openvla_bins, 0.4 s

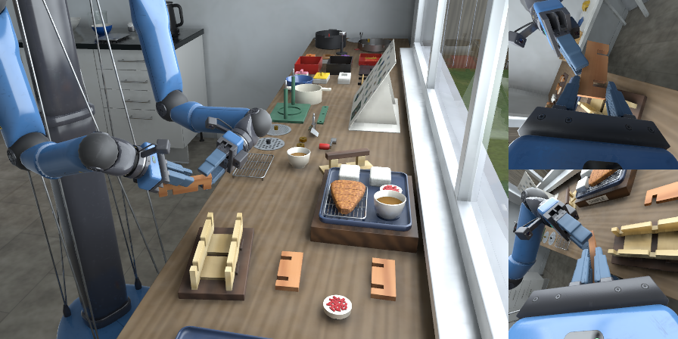R -158 19 1095, 67 24 70, 26 81 -53, 11. L -118 18 1141, -57 63 -52, -11 57 81, 49. Base. Camera 682, -3 -90 -44

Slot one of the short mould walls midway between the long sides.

128 128 128 128 128 128 19 128 128 128 128 128 128 206 128 128 128
